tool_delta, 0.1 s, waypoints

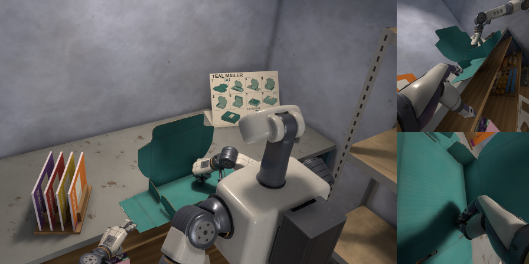R 90 1062 1268, 2 92 39, -100 -1 8, 0, tips 12 31 123, 21 41 122, 6 43 122, -10 43 56, -22 42 51. L -178 1076 916, 21 77 60, -27 64 -72, 96, tips 15 12 122, 24 -106 124, 6 -106 125, -10 -40 66, -21 -39 60. Base. Camera 1923, 4 54 84, 100 -8 0

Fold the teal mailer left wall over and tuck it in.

R503498512501502500500t507538481i495487492m498485490r500500500l501499501 L488540558531498497500t500500500i500501501m501500500r500500500l500500498 B500500500
